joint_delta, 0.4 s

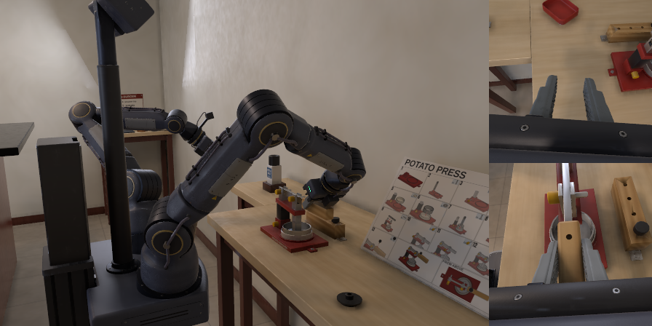R joints 25 30 26 92 19 61 81, 491 -120 143, 2 76 -65, 100 -3 -1, 26. L joints -51 -36 -37 132 -57 39 -157, 384 267 218, 75 -16 -64, -21 -98 0, 31. Torso joints 521. Base. Camera -160 -1110 500, 40 90 -20, 91 -41 -2

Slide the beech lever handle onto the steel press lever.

R477504501508502477516474 B500500500
